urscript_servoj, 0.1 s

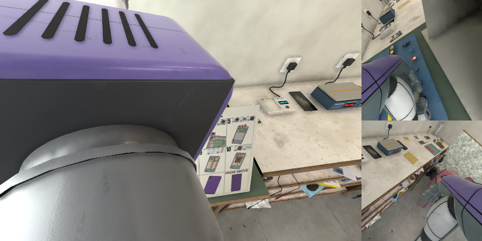R joints 123 25 -68 125 -97 111 -84, 355 -11 1266, 0 0 -100, 100 0 0, 96, tips 15 -12 123, 21 106 124, 4 106 125, -13 107 122. L joints 2 110 -81 122 95 42 -15, 127 424 875, -1 -5 -100, -99 15 0, 3, tips 18 -34 106, 18 -60 108, 6 -43 74, -10 -40 67. Torso joints 507. Base. Head 70 50. Camera 66 73 1398, 22 61 -76, 94 -34 0
servoj([2.1415, 0.4323, -1.1897, 2.1837, -1.6951, 1.9305, -1.4701]) # right
rq_move(0) # right
set_thumb([0.015, -0.012, 0.123]) # right
set_index([0.021, 0.106, 0.124]) # right
set_middle([0.004, 0.106, 0.125]) # right
set_ring([-0.013, 0.107, 0.122]) # right
servoj([0.0299, 1.9160, -1.4175, 2.1235, 1.6667, 0.7250, -0.2640]) # left
rq_move(248) # left
set_thumb([0.018, -0.034, 0.106]) # left
set_index([0.018, -0.060, 0.108]) # left
set_middle([0.006, -0.043, 0.074]) # left
set_ring([-0.010, -0.040, 0.067]) # left
set_torso([0.507])
set_base([0.000, 0.000, 0.0000])
set_head([1.2256, 0.8674])

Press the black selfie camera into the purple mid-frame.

servoj([0.0301, 1.9027, -1.4152, 2.1145, 1.6718, 0.7220, -0.2711]) # left
set_thumb([0.017, -0.034, 0.106]) # left
set_index([0.018, -0.061, 0.108]) # left
set_middle([0.006, -0.043, 0.075]) # left
set_base([0.000, 0.000, -0.0001])
